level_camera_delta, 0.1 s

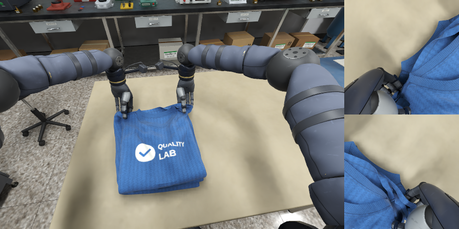R 47 472 440, 9 69 -72, -8 73 68, 25, tips 15 26 124, 21 66 125, 4 67 125, -13 65 121, -28 67 110. L -188 472 411, 0 69 -73, 0 -73 -69, 26, tips 14 -26 124, 21 -67 126, 4 -66 126, -12 -66 122, -27 -67 109. Base. Head -7 49. Camera 545, 0 75 66, 100 0 0

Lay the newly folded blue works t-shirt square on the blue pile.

R500499499500500500497t500502500i500500500m500500500r500500500l500501500 L500498499500500500497t501497500i500501500m500501500r500500500l500499500 E500500
